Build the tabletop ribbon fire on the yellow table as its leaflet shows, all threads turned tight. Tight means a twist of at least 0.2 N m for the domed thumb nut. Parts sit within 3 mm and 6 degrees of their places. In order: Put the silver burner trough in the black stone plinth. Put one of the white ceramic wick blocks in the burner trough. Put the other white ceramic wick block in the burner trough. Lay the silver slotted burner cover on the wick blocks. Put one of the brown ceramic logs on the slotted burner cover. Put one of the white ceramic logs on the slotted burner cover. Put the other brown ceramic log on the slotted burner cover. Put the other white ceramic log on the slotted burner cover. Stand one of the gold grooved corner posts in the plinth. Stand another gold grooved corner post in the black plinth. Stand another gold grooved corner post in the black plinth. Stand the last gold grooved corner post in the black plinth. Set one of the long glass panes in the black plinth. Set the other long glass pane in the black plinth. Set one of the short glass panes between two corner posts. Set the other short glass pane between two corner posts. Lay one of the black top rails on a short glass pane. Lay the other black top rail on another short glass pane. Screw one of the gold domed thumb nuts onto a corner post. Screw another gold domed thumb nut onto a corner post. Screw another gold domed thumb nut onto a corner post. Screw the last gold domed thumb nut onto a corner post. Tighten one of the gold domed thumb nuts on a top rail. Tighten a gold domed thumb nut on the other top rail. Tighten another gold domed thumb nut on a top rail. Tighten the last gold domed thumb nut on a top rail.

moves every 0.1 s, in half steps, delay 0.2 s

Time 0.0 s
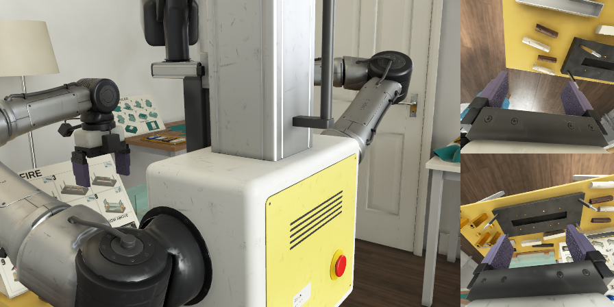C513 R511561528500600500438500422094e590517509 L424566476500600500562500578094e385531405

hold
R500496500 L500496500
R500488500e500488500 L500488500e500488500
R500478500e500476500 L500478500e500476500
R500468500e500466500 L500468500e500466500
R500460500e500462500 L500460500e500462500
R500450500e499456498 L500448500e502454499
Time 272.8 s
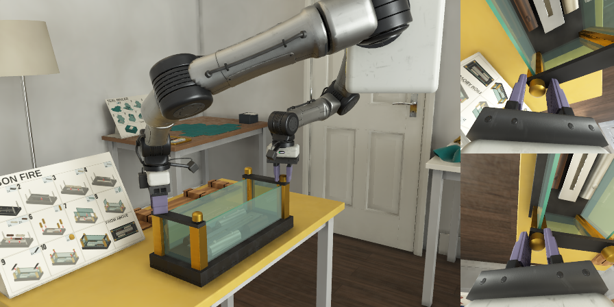C513 R536600577500600500404500529026e595541632 L446600518500600500546500411037e472516451

hold
L500500500500496500500
hold
hold
L502500499500508500500
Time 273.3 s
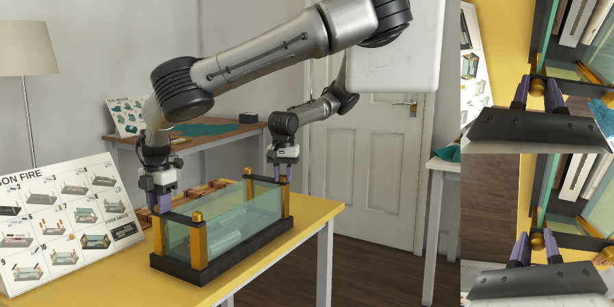C513 R536600577500600500404500529026e595541632 L446601518500600500579500438026e472516451

L502500499500550500500
L502500499500596500500
L503500501500618500500
L503500501500622500500e496486506
L502500499500622500500
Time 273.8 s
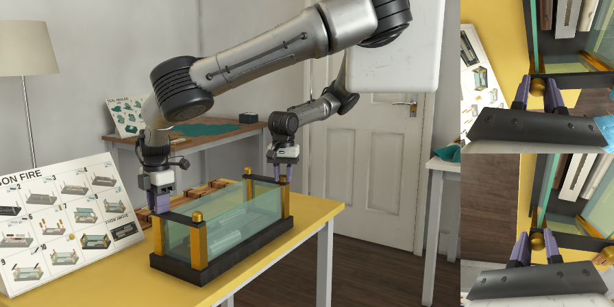C513 R536600577500600500404500529026e595541632 L446601518500600500533500406026e471516451

L502500499500622500500
L502500499500622500500
L500500500500612500500e496490506
L500500500500572500500
L501500502500528500500
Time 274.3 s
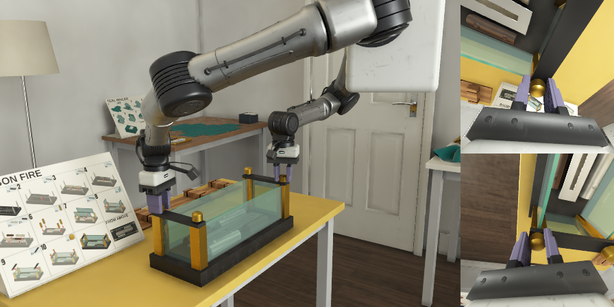C513 R536600577500600500404500529026e595541632 L446601518500600500432500427027e471513452

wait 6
R500500500
hold
hold
hold
R501500502500500500514 L502500504500500500514
hold
hold
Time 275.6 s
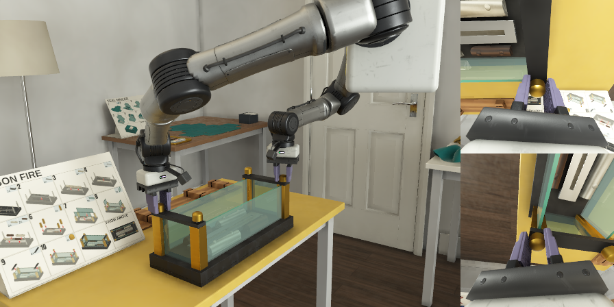C513 R536600577500600500404500529027e595541632 L446601518500600500423500436026e471513452

R500500500
L499500498
hold
R500496500500484500500 L499496498500484500500
R501486502500442500500 L500486500500442500500
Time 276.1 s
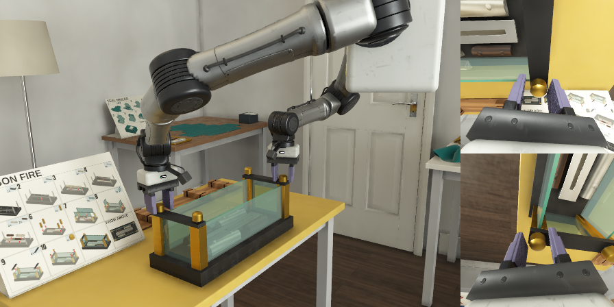C513 R536600577500600500404500529040e595541632 L446601519500600500423500436040e471513453

R501478502500406500503 L500478500500404500500
R498476501500392500500 L498474501500390500500e496490491
R500476500500390500500 L499476498500390500500e496488491
R498476501500388500500 L502476499500390500500e497490488
R495478504500388500500 L507478495500388500500e497494484
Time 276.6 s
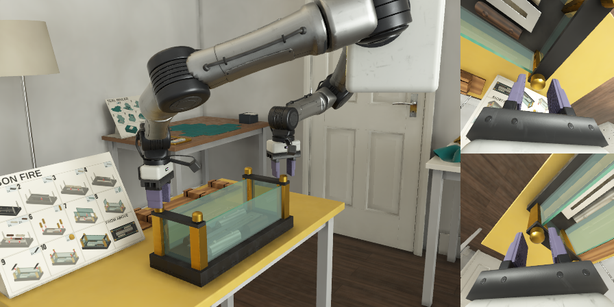C513 R536595577500600500412500452043e590535637 L446595518500600500493500400040e470511450

R486480513500390500500 L515480489500388500500e498496475
R475486519500390500500 L523484482500388500500e499498468
R469494524500390500500 L529492477500390500500e502504464
R466498527500390500500 L534500473499390498500e505508461
R464500528500390500500 L536502472500388500500e507512460
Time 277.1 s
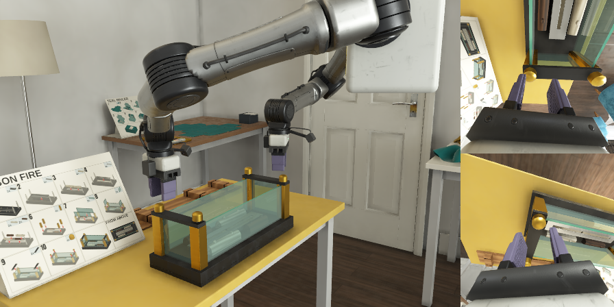C513 R530591582499600500507500400043e583526642 L452591514500600500588500452040e470510443

R464500528502390499500 L536500472500388500500e509514459
R464500528502388499500 L536500472500388500500e511516459
R463500526500388500500 L534500473502390499500e511516460
R464500528500390500500 L536502472501390497500
R466500527500390500500 L534502473499388498500
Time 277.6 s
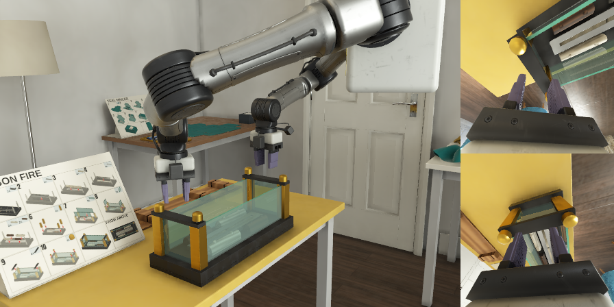C513 R522591589500600500585500447043e576520644 L460591507500600500591500542040e472514432

R466500527500388500500 L536502472500388500500
R466500527500390500500 L534502473500390500500e519524464
R465502526500390500500 L534504473500388500500e520524465
R468508522500388500500 L529508477500388500500e522528471
R480514515500388500500 L520516485500390500500e524534479
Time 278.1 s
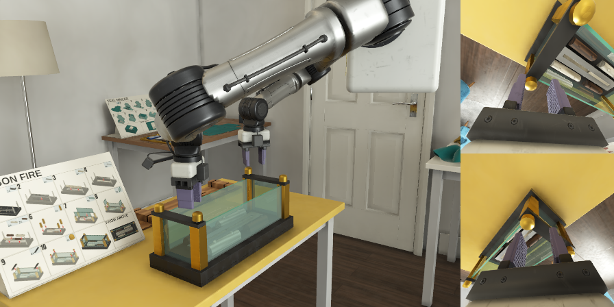C513 R512591596500600500589500545043e571515645 L470591500500600500510500600040e477521422

R491520508500390500500 L509520492500390500500e524536490
R497524503500390500500 L506524498502390499500e524538496
R499524503500390500500 L502526499500388500500e525540498
R500524500498388501500 L500526500500388500500e524540501
R500520500498406501500 L501520502500406500500
